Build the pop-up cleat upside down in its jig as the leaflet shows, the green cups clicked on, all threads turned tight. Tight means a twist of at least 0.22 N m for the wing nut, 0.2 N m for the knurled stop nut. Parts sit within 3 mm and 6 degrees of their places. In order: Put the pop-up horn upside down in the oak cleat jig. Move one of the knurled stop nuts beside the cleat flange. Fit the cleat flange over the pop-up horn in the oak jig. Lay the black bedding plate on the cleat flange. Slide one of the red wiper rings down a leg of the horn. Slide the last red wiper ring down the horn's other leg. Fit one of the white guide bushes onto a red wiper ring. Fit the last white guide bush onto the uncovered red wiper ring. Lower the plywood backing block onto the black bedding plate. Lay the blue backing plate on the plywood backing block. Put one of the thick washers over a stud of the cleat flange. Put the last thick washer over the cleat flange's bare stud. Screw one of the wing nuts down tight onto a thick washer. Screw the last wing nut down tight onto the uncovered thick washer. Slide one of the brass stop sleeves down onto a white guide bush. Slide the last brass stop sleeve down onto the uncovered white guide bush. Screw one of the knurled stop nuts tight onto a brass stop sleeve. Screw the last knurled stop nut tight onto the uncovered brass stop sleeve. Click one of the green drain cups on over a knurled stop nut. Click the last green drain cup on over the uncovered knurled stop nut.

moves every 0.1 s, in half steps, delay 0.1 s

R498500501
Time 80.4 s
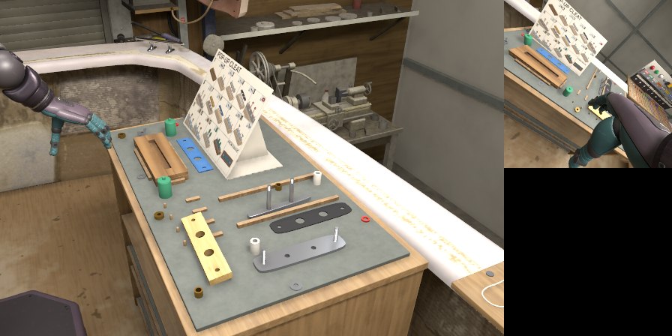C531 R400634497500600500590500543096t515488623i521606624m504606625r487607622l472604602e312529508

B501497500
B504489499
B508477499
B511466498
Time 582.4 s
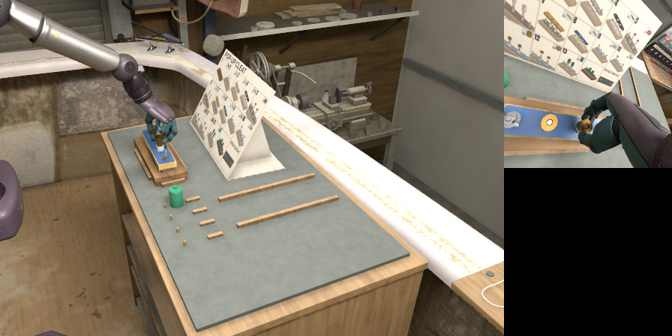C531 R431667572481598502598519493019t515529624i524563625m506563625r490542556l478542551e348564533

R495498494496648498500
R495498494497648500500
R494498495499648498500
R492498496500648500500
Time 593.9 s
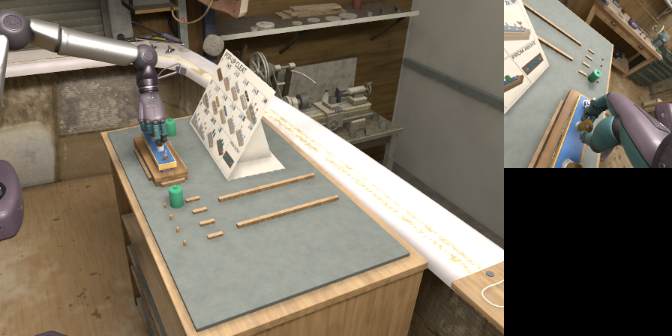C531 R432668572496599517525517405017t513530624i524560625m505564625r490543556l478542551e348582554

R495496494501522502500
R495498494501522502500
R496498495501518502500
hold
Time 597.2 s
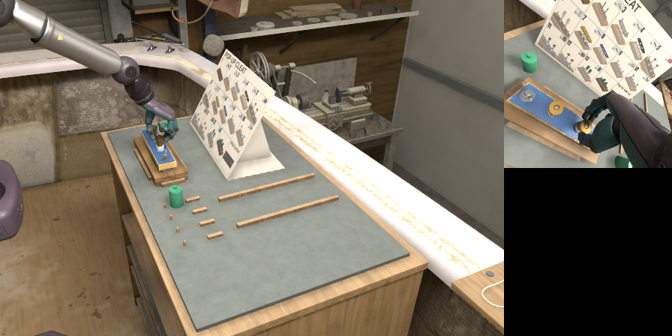C531 R431667572484598493591517537023t515528625i523566625m507566626r490540566l479539560e355560522

Rt500505499i500499500m500497499
R499498496500504500500t501516495i499494498m499492497r500500498l500501498
R499498496500512500500t502526491i498490496m499488495r500500497l501500497
R499498496502524499500i498489496m499488495r500500497l501501497
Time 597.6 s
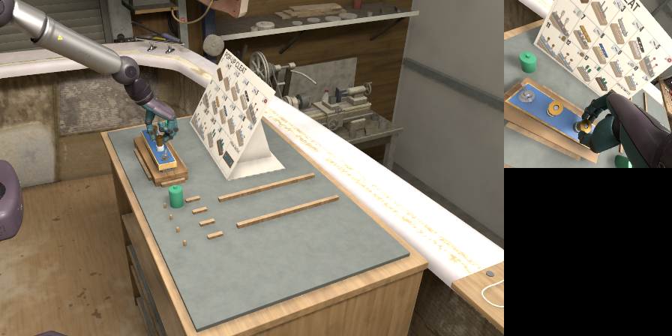C531 R431667572484598493592518536019t516530624i524564625m506564625r490540565l478539559e355560523

R500498497502536499500t502525491i498488496m500488495r500500497l501501497
R500496497500544500500t503527490i498487496m500487495r500500497
R502496496500544500500r500500497l500500498
R499496496500540500500t506527490i498488496r500500497l500500498
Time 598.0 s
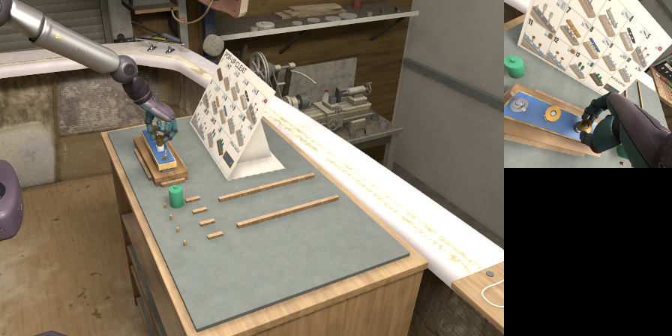C531 R431667572483599496597517519018t512530624i524563625m506563625r490540561l479540555e352561526

R499498496500528500500l500500498
Rt508528489r500501497l500501498
R500498497
hold
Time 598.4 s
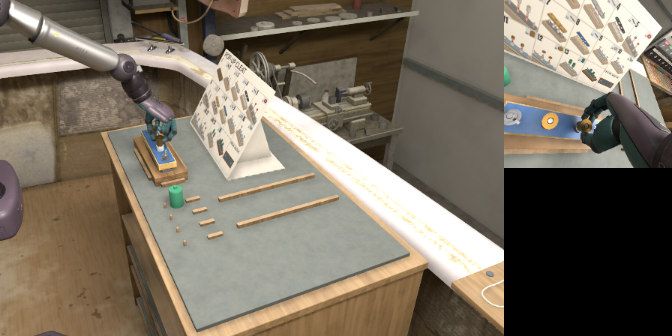C531 R431667572483599499598517505017t511530624i524563625m506563625r490540558l479541553e349563530

Rt510527490r499501499l500501499
hold
R500498497500502500500
R500498497500512500500t511528489r500502499
R500498497500522500500
R500498497500532500500
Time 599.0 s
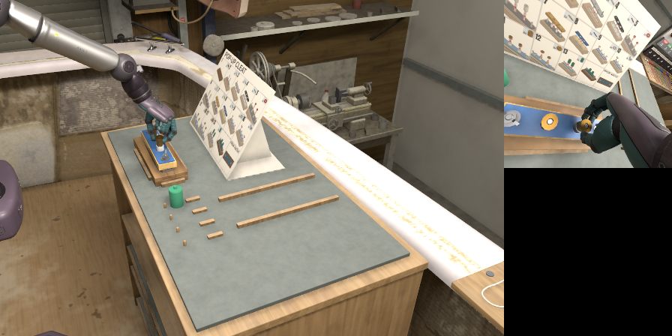C531 R431667572483599499598517503017t511530624i524563625m506563625r490542556l478542551e349563531

R500498497500538500500e480518537
R500498497500540500500t513528489i498488496
R500498497500538500500
R499498498500528500500
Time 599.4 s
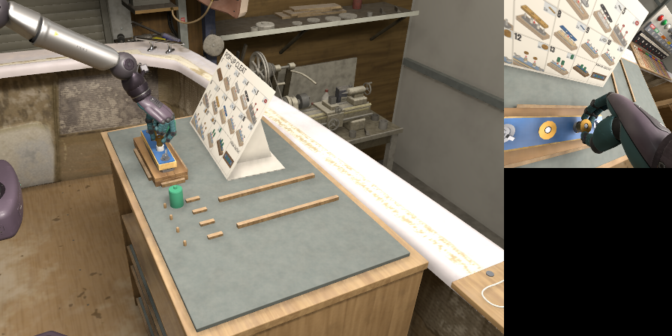C531 R431667572483599502597517483017t510530624i524562624m506563625r490543556l478542551e346565535

Rt516529488
hold
R500498500
Rt518529489
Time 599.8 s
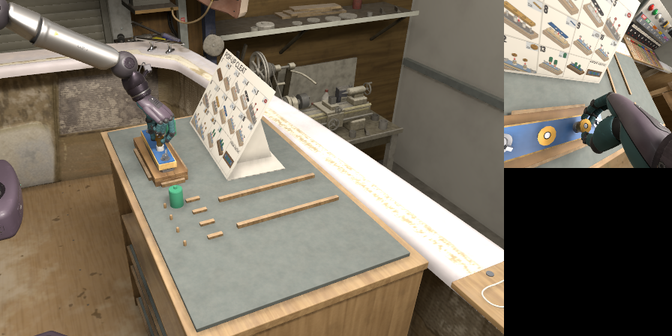C531 R431667572484599504595517475016t509531624i525562624m506563625r490543556l478542551e345567538

hold
Rt514522492i497491497m499491496
Rt505508498i499497499m500497499
Rt500499500i500501500m500502500
Rt500497500i500503500m501504500
Rt501496500i500505500m500505500
Rt505493500i500508500m500507500r500498504l501498503
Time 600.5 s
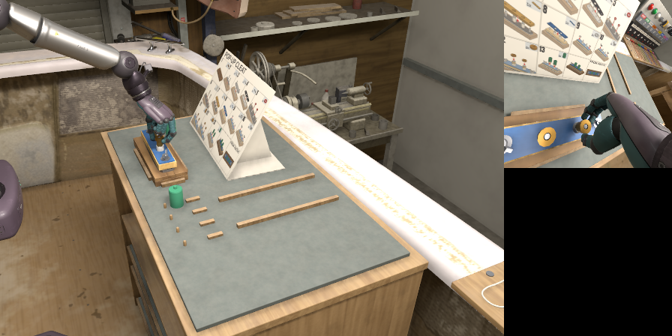C531 R432667572484599504595517474023t508527624i524564625m506565625r490543556l478542551e345567538

Rt507494500i500505500m500505500r500499503l500499503
Rt505497500r500498506l500498505
Rt502500501i499500501r500500504l500499503
R498498497500494500500i499500501r500500504l500500503
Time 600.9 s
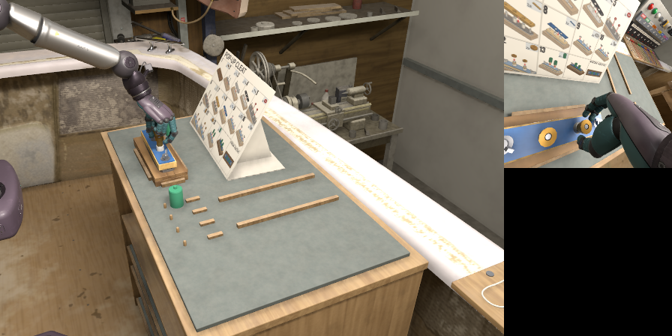C531 R432667572484599504595517474034t515521624i524570625m506571625r490541561l478540556e345567538

R498498494500486500500t500501500r500500502l500500502
R499496496500476500500r500500502
R499490496500468500500t500501500r500500502l501500501
R499472498501472502500l501500501
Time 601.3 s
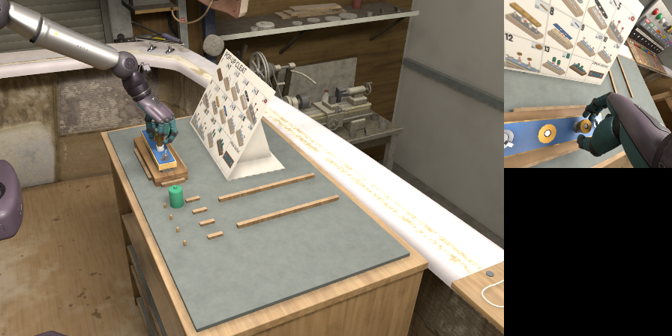C531 R431667572483599502597517482033t515522624i524570626m506571625r490541564l478540558e346566537

R497454502501480502500r500499501
R489450518502472499500r500499501l500499501
R480458537500456500500
R473474557500438500500
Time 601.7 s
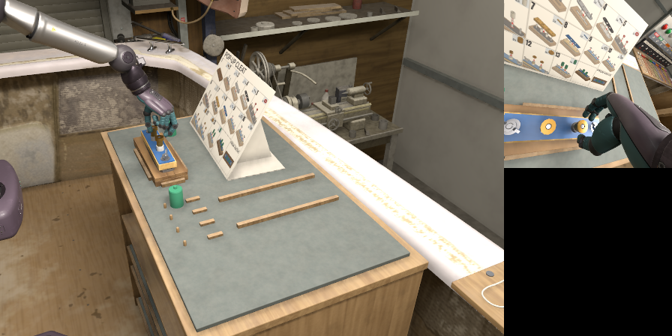C531 R431661573483598500598517496033t515523625i524570626m506571625r490540566l479539559e346563532

R470488567500428500500
R468498571502426499500
R468508564502432499500
R476524545502450499500
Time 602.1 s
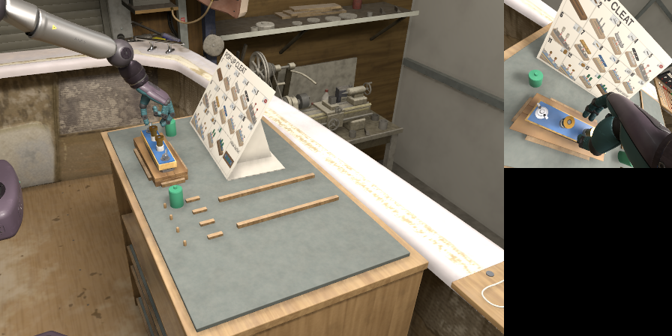C531 R426660584484598493593517533033t515523625i524570626m506571625r490540566l478539560e349561527

R485536526501470502500
R493542510501486502500
R497536502
R499524498
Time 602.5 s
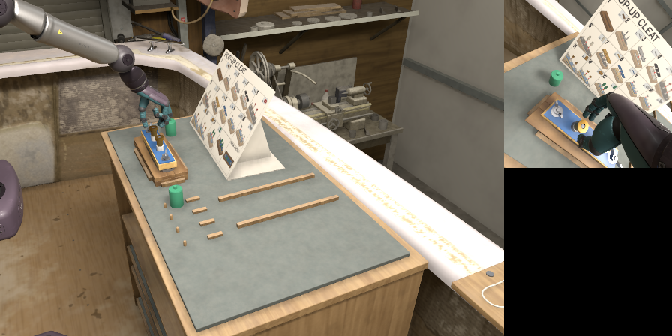C531 R424665589485598491586518549033t515523625i524570626m506571625r490540566l478539560e353562527

hold
hold
hold
hold
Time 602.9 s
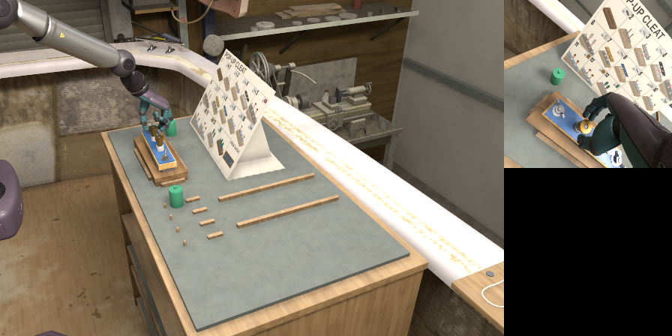C531 R424667589485598491585518549033t515523625i524570626m506571625r490540566l478539560e354563528

hold
hold
R499498496
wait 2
R499496496t500506500i500494500m500496501
hold
Rt500506500i500494500m500495500
Rt500500499i500494500m500494500
